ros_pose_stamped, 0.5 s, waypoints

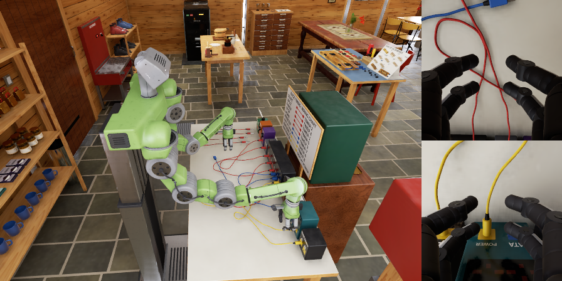R 618 -198 876, -2 0 -100, -3 100 0, 30, tips 18 -23 147, 18 23 146, -18 23 147, -18 -23 147. L 400 412 902, 0 0 -100, 0 100 0, 30, tips 18 23 147, 18 -23 147, -18 -23 147, -18 23 147. Base. Camera 238 -949 1918, 3 82 -57, 100 -6 -3
right_pose: {position: {x: 0.6176, y: -0.1977, z: 0.8758}, orientation: {x: 0.015, y: -1.000, z: 0.001, w: 0.012}}
right_gripper: {position: 0.0300}
right_thumb: {thumb_x: 0.0183, thumb_y: -0.0229, thumb_z: 0.1466}
right_index: {index_x: 0.0184, index_y: 0.0230, index_z: 0.1464}
right_middle: {middle_x: -0.0184, middle_y: 0.0231, middle_z: 0.1466}
right_ring: {ring_x: -0.0184, ring_y: -0.0232, ring_z: 0.1467}
left_pose: {position: {x: 0.3997, y: 0.4120, z: 0.9024}, orientation: {x: 0.001, y: -1.000, z: 0.000, w: 0.002}}
left_gripper: {position: 0.0301}
left_thumb: {thumb_x: 0.0184, thumb_y: 0.0232, thumb_z: 0.1468}
left_index: {index_x: 0.0184, index_y: -0.0229, index_z: 0.1468}
left_middle: {middle_x: -0.0184, middle_y: -0.0229, middle_z: 0.1468}
left_ring: {ring_x: -0.0184, ring_y: 0.0229, ring_z: 0.1468}
base: {forward: 0.0000, left: 0.0000, turn_left: 0.000}

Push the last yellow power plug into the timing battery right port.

right_pose: {position: {x: 0.4441, y: -0.0918, z: 0.8887}, orientation: {x: -0.175, y: -0.984, z: -0.004, w: 0.025}}
right_gripper: {position: 0.0301}
right_thumb: {thumb_x: 0.0183, thumb_y: -0.0237, thumb_z: 0.1467}
right_index: {index_x: 0.0184, index_y: 0.0230, index_z: 0.1463}
right_middle: {middle_x: -0.0184, middle_y: 0.0232, middle_z: 0.1463}
right_ring: {ring_x: -0.0184, ring_y: -0.0233, ring_z: 0.1464}
left_pose: {position: {x: 0.3989, y: 0.4122, z: 0.9027}, orientation: {x: 0.001, y: -1.000, z: 0.000, w: 0.002}}
left_thumb: {thumb_x: 0.0184, thumb_y: 0.0228, thumb_z: 0.1474}
left_index: {index_x: 0.0184, index_y: -0.0226, index_z: 0.1469}
left_middle: {middle_x: -0.0184, middle_y: -0.0226, middle_z: 0.1469}
left_ring: {ring_x: -0.0184, ring_y: 0.0226, ring_z: 0.1469}
base: {forward: 0.0001, left: 0.0000, turn_left: 0.000}
